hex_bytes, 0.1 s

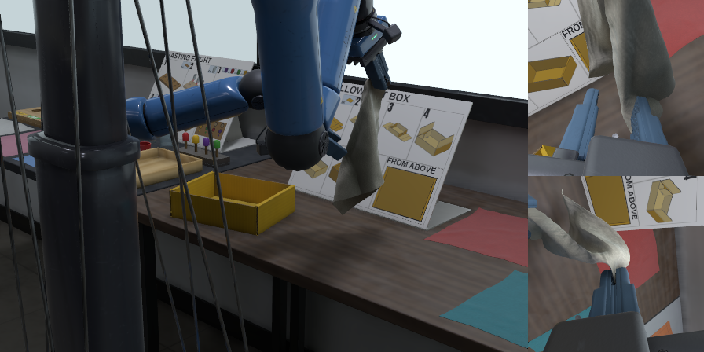R 230 216 1361, 40 84 36, 63 -54 56, 2. L 148 352 1381, 70 59 41, 21 39 -90, 35. Base. Camera 553, 0 29 96, 100 -1 0

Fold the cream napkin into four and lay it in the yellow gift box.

800800800800800800FD77D57C27F775284086FA06800800800
